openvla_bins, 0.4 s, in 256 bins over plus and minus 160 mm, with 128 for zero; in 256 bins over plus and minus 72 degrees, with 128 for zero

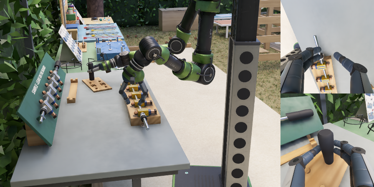R -311 -150 2210, -85 21 49, 41 -33 85, 30, tips 0 -24 146, 12 23 147, -12 23 147. L -25 31 1438, 2 94 35, -99 -2 12, 32, tips 0 25 145, 12 -24 147, -12 -24 147. Base. Camera 1514, -3 -94 -35

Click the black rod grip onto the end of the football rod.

128 128 128 128 128 128 25 128 142 121 128 117 124 128 117 123 128 128 128 128 128 128 65 128 128 128 128 128 128 128 128 128 128 128 128
